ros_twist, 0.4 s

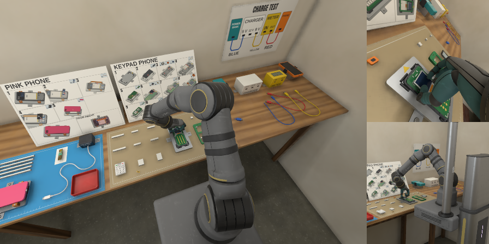R 470 4 19, 1 -1 -100, 1 -100 1, 10, tips 14 23 90, 15 54 91, 5 36 62. Base. Camera 11 134 691, 59 -21 -78, -33 -94 0

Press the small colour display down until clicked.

twist: {linear: {x: -0.002, y: -0.001, z: -0.012}, angular: {x: 0.00, y: 0.00, z: 0.00}}
gripper: {position: 0.002}
thumb: {thumb_x: 0.001, thumb_y: 0.014, thumb_z: -0.003}
index: {index_x: 0.001, index_y: -0.010, index_z: -0.005}
middle: {middle_x: 0.000, middle_y: 0.000, middle_z: -0.003}
cmd_vel: {linear: {x: 0.000, y: 0.000}, angular: {z: 0.000}}
